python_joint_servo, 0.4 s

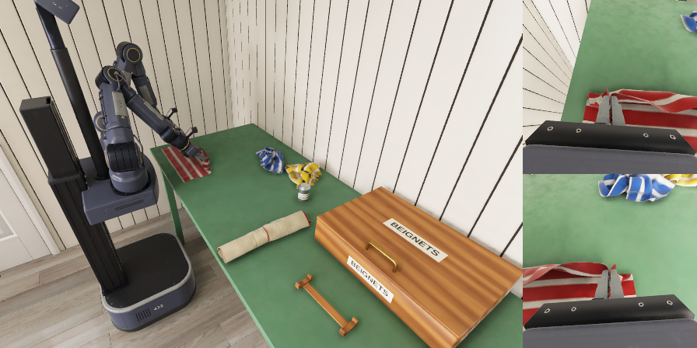R joints -81 68 -58 133 -29 -20 76, 420 -56 72, 64 0 -77, 1 -100 0, 3. L joints -25 33 -41 141 -15 -31 6, 421 244 72, 64 0 -77, 1 -100 1, 2. Torso joints 508. Base. Camera 19 -1288 794, 43 72 -55, 85 -52 -1
right.servo_j([-1.422, 1.184, -1.017, 2.322, -0.499, -0.348, 1.332])
right.gripper.move(0.003)
left.servo_j([-0.432, 0.581, -0.718, 2.453, -0.263, -0.546, 0.111])
left.gripper.move(0.002)
torso.move(0.508)
base.move(0.000, 0.000, 0.000)

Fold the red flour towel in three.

right.servo_j([-1.478, 1.293, -1.004, 2.375, -0.391, -0.439, 1.344])
left.servo_j([-0.375, 0.657, -0.702, 2.516, -0.266, -0.718, 0.105])
left.gripper.move(0.003)
